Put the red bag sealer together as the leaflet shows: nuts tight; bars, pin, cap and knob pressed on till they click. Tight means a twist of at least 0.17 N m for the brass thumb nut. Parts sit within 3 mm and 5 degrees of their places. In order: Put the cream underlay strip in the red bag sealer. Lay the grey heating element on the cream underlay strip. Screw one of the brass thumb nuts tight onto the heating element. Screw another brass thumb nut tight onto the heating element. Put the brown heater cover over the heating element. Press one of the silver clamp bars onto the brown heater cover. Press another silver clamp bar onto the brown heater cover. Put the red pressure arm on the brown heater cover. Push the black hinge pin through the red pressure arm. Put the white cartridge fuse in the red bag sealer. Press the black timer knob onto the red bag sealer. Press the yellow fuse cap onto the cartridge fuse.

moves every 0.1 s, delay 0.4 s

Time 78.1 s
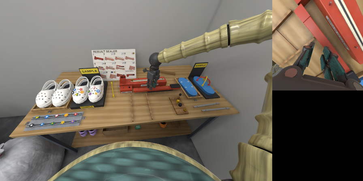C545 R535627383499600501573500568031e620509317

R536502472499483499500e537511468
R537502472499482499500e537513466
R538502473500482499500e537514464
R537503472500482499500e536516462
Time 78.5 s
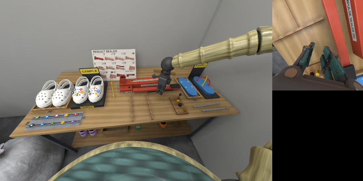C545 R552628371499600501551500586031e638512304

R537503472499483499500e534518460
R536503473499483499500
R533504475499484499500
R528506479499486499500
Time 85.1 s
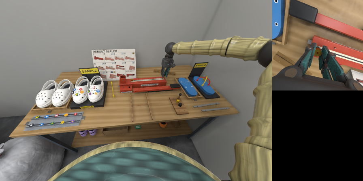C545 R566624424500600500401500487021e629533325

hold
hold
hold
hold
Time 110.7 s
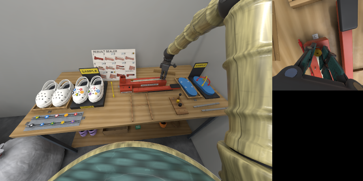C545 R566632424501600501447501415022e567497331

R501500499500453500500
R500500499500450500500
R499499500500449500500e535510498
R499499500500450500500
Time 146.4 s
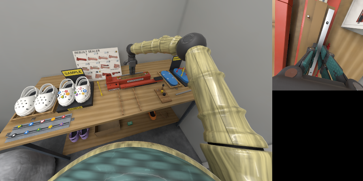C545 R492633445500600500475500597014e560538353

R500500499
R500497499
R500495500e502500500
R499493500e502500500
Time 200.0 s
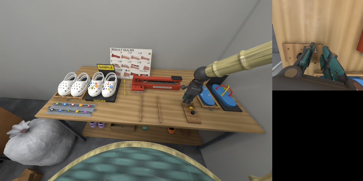C545 R594633355500600500535500594028e630486282

R499510498
R500514498e500506509
R500515498
R500513499
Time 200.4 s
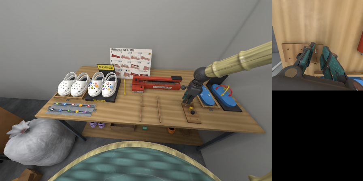C545 R594635354500600500535500594028e630487283

R499509500
R499505500
R500502500
hold
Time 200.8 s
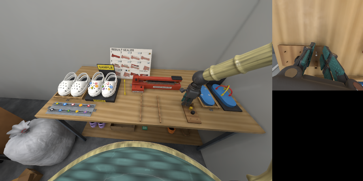C545 R594641354500600500535500594028e629489287

R500500500500500500473
hold
hold
hold
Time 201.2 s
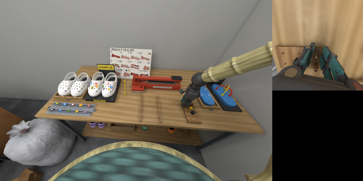C545 R594642354500600500535500594028e629489289

hold
hold
hold
hold
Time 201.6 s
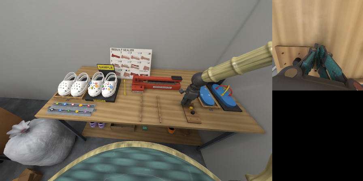C545 R594642354500600500535500594006e629489289

R499497499
R499493499
R500487500
R500482500
R498476501
R494473502e503493483
R487474506500499500500
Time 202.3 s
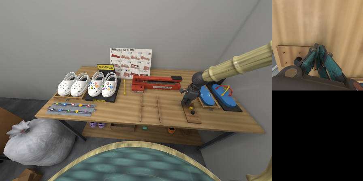C545 R594639353500600500535500594005e630488286

R480478511499498500500
R471485516499497500500
R463492519500497500500
R457496522500496500500
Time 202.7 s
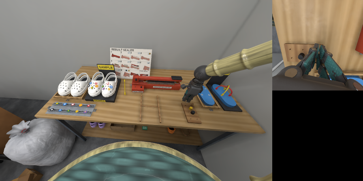C545 R592628355500600500535500594005e630485280

R454498524500496500500e475502531
R453500524500496501500
R454501524501496501500
R454500524501496501500
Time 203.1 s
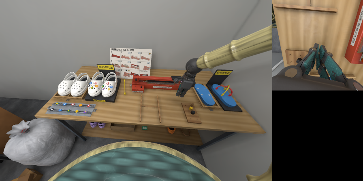C545 R577624363501600499530501595005e620482289

R452499525500496501500
R453500525500496501500e472508528
R454500524501496500500e472509527
R454500524501496500500e471510525
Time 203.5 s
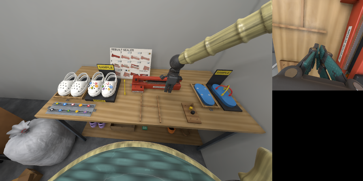C545 R556624374501600499524500597005e608484303

R453500524500496501500
R454500524500496501500
R456500523500496501500
R459500521501496500500
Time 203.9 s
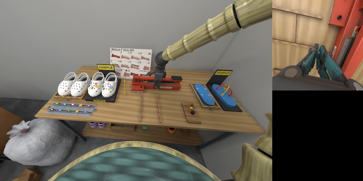C545 R539624384501600499519501598005e598487312

R465502518501497500500
R473505514
R482507510500499501500
R491507505
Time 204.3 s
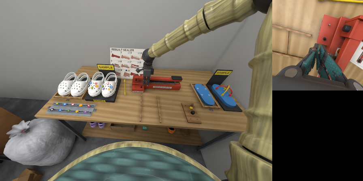C545 R517624396500600499512501599005e581493325

R496506502501499500500
R498505500
R499503500
R501501500
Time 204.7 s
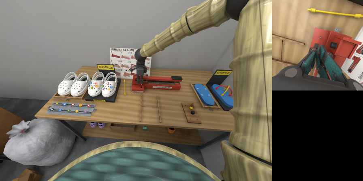C545 R508627401500600499510501600005e574497330

hold
hold
hold
hold
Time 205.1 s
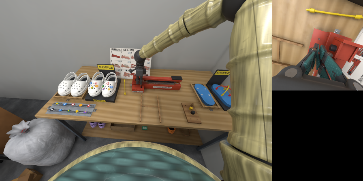C545 R508628401500600499509500600005e573498331

R500501499
hold
R501502498
R502503497e505502501
R502503497e505502501
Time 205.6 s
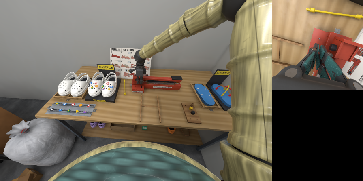C545 R508629401500600500509500600005e573498331

R501504498
R500504499
R500505500
R500505500
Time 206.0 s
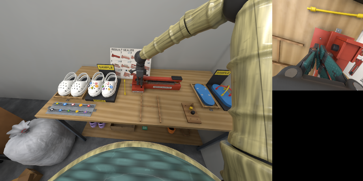C545 R509630400500600500509500600005e574498331

R500505500
R500505500
R500505500
R500505500
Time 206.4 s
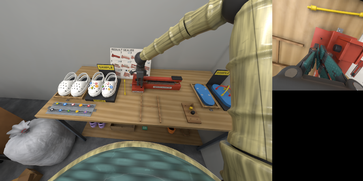C545 R509632400500600499509501600005e574499332

R500505500
R500505500
R500505500
R500505499
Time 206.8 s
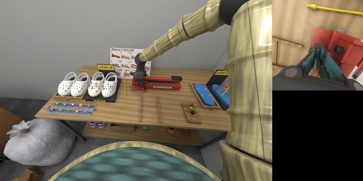C545 R509634400500600499509501600005e574500332

R499503499
R499502500
hold
R500500500
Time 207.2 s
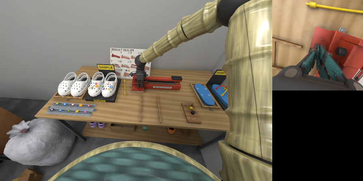C545 R509637400500600499509501600005e573501333

hold
hold
hold
hold
hold
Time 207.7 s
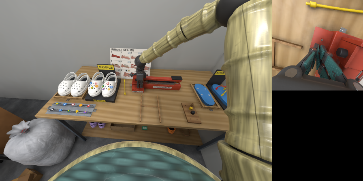C545 R509637400500600500509500600005e573501334

R499500500500500500510
hold
hold
hold
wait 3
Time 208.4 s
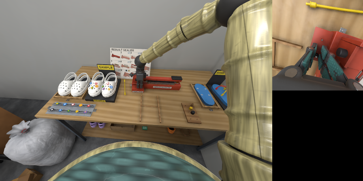C545 R509637400500600499509500600016e573501334

hold
R501499500
hold
hold
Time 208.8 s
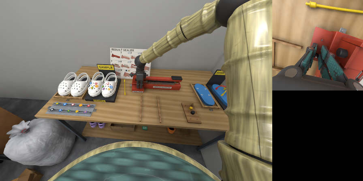C545 R509637400500600499509500600016e573502334

hold
hold
R499498499
R500495499
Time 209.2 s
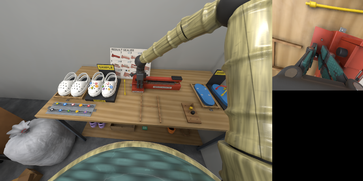C545 R509637400500600499509501600016e573501334

R502491498500501500500
R505488497500502500500
R511487492500504500500
R518488487500507500503
R527491482500510500500
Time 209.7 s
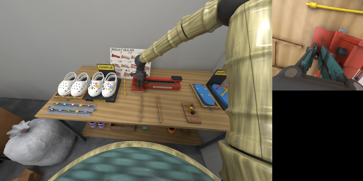C545 R509635399500600499510501600016e573500332

R534494477500512500500
R539497474500514500500
R541499473499516500503e522483478
R541501472499516500500e521485478
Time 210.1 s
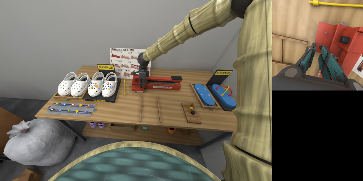C545 R515630395500600500518500598020e576495328

R543501472500515500500e519484476
R542500472500515499500e517484476
R542500472499516499504e516485476
R542501472499516499500e515486476
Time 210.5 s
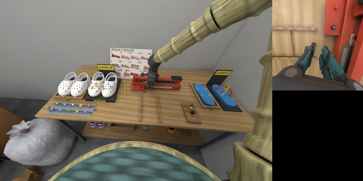C545 R532629384499600500539500592022e585487318

R542501472499516499500e514487475
R542500472500515500500e513487475
R542500472500515500504e514488475
R542500472499516499500e513489476
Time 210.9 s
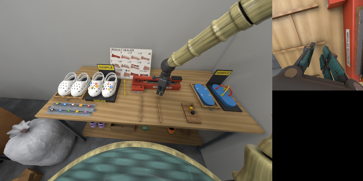C545 R551630371499600500560500580026e593480307

R542500472499516499500
R542500472499515499500
R542500473500515499504
R541501474500515499500
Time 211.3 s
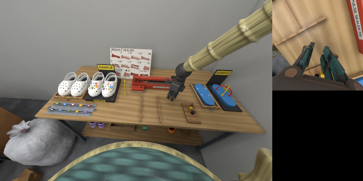C545 R572630356499600500579501561031e601474293

R538502475499514499500
R533505479499512499500
R525507484500510499500
R517508489500506499500
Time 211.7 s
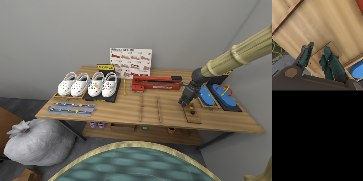C545 R588630345499600500590500544034e606471284

R510508493499503499500
R504507497
R501505500
hold
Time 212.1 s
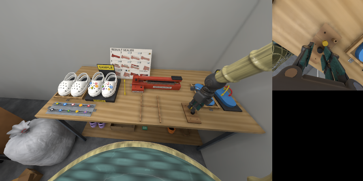C545 R601633336500600500596500527035e610470278

hold
hold
hold
hold
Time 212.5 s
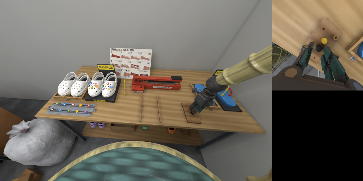C545 R603635335500600499597500526035e609471280

R500502500e504502500
R501505501
R502509501
R502512501
R501514501
R500513500
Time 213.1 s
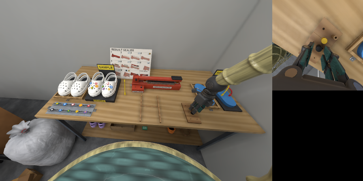C545 R603635335500600499597500526035e610471280

R500510500
R500506500
hold
hold
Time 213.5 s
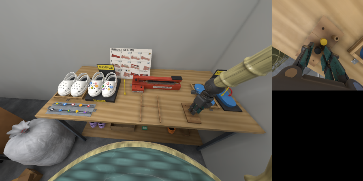C545 R604641335500600499597500526035e610474287

R499502499500501500500
R499501499500501500466
hold
hold
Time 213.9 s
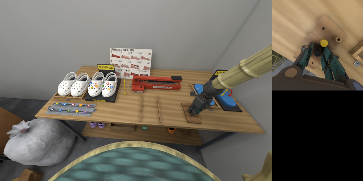C545 R604643336500600500597500526035e610475288

hold
hold
hold
hold
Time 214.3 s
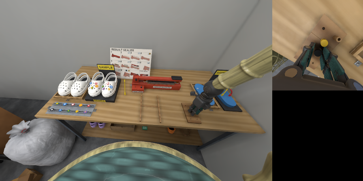C545 R603643335499600500597501525022e610475288

hold
R500498500
R500495500
R499488500
R498483501
R493480504
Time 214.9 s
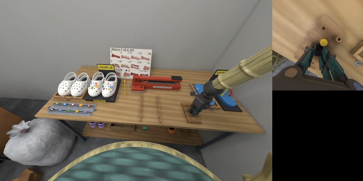C545 R603643335500600500597500525021e610475287

R486480508500501500500
R476484514500502500500
R467488519500503500500
R460493524500504500500
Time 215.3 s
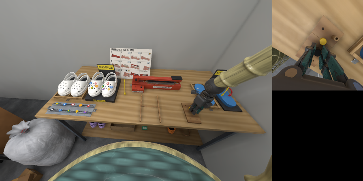C545 R603639336500600500597500525021e610473283

R456496527500504500500e474501522
R454497527500504501500e474503523
R453497527500505501500e472503522
R453497528501505501500e471503522
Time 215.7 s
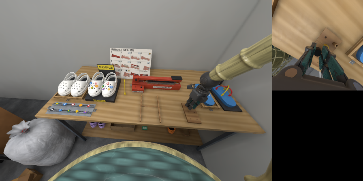C545 R591631343500600500598500522021e599469286

R453498528501504501500e470504521
R454498528500504501500e470505520
R454497528500504501500e470506518
R454497528501505501500e471507517
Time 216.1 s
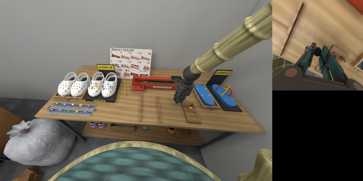C545 R571630355501600499599499515021e586470296

R454497527501505500500e470508517
R454497527500504500500e470508517
R454497528500504501500
R454498528500505501500
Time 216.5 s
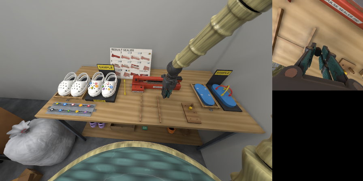C545 R551629368500600499600500508021e572472305

R454497528501505501500
R454497527501504500500
R455497527501504500500
R458499525500504501500
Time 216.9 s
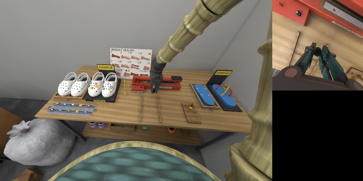C545 R531628381500600499600500501021e558477313

R462500522500504501500
R471503517
R479505513501502500500
R488507507
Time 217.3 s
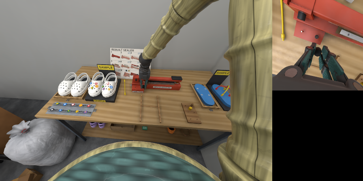C545 R514627392500600499600500495021e547481317

R495507503
R499505501
R500503500
hold
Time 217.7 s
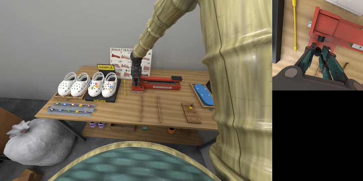C545 R500629400500600499600500491021e536487323

hold
hold
hold
hold
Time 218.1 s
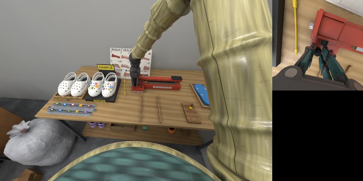C545 R499631401500600500600500491021e536488324

R500500500
R500501500
R500502500
R500504500
R500505501
R500505500
R500504500
R500504500
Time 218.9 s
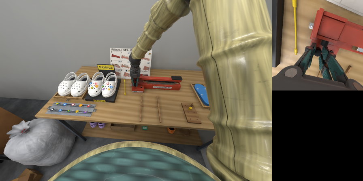C545 R499632401500600500600500491021e536489324

R500505500
R500505500e503503503
R500504500
R500502499
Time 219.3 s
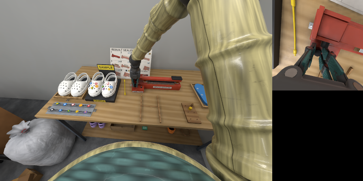C545 R499634401500600499600500491021e535490325

R500501499
hold
hold
R500502500
